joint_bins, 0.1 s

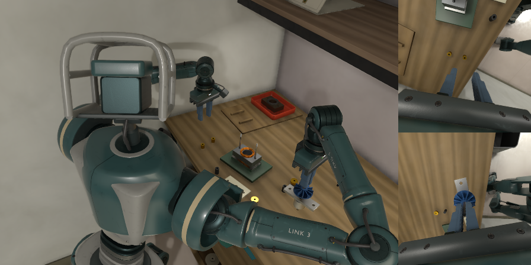R joints 130 77 -104 122 -69 106 -33, 330 -330 270, 0 0 -100, -98 18 0, 7. L joints 87 33 -78 88 87 -101 -46, 509 155 172, 0 0 -100, -98 18 0, 33. Torso joints 376. Base. Camera -341 -491 930, 62 49 -62, 62 -78 1

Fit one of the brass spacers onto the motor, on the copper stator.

128 128 128 128 128 128 128 0 121 130 126 130 123 134 127 76 128 128 128 128
